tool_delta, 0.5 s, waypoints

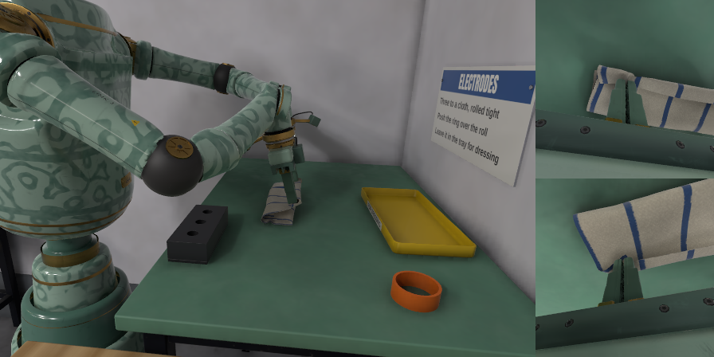R 61 274 741, 24 97 -2, 12 -1 99, 2. L 77 274 897, 26 97 -2, -11 1 -99, 2. Base. Camera 1184, 1 30 95, 100 -3 0

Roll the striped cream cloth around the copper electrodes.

R489500513500499500499 L511500513500501500498 B500500500
